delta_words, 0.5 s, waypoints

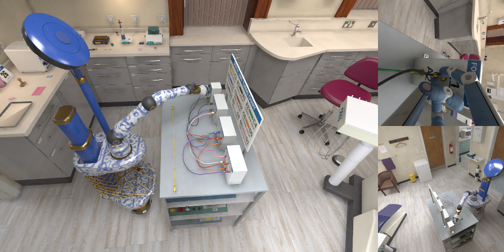R 181 959 1211, 65 53 54, 72 -65 -24, 19, tips 0 28 102, 14 -3 145, -7 -8 140. Base. Camera 1968, 1 75 66, 100 -2 0

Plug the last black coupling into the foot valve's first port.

R right 4 down 1 near 1 tipaway 0 close 4t500500499i478500489m519506490 B500500500
